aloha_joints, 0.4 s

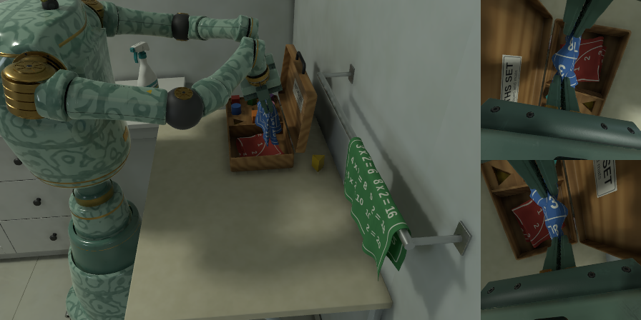R joints 82 8 -77 69 96 -91 -5, 581 22 195, 25 23 -94, 97 -1 26, 3. L joints 75 26 -67 82 98 -98 -13, 582 108 195, 25 -23 -94, -97 2 -26, 4. Torso joints 400. Base. Camera 439 -1035 805, 4 80 -60, 100 -7 -4
[1.308, 0.460, -1.163, 1.428, 1.712, -1.708, -0.227, 0.03, 1.434, 0.141, -1.350, 1.204, 1.675, -1.592, -0.083, 0.03, 0.400, 0.000, 0.000, 0.000]

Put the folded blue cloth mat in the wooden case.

[1.264, 0.466, -1.155, 1.444, 1.590, -1.622, -0.261, 0.03, 1.401, 0.140, -1.360, 1.207, 1.560, -1.509, -0.115, 0.00, 0.400, 0.000, 0.000, 0.000]
